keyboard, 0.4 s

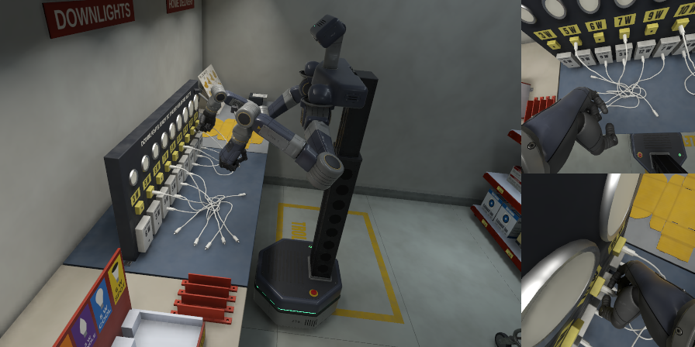R -269 673 1506, -42 75 -51, -6 53 84, 7, tips 18 32 106, 18 62 108, 7 45 63, -11 43 56, -22 41 51. L -41 587 1052, 35 85 40, 85 -46 24, 10, tips 17 -29 106, 18 -65 108, 6 -44 74, -10 -40 66, -21 -39 59. Base. Camera 850, 4 50 86, 100 -8 0

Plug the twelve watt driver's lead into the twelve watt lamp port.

R> d32 r18 w11 l1 z4 thumb 0 -1 0 index 1 1 0 middle 0 -1 8 ring 1 -2 6 little 1 -2 4 L> f41 w31 i1 e15 j5
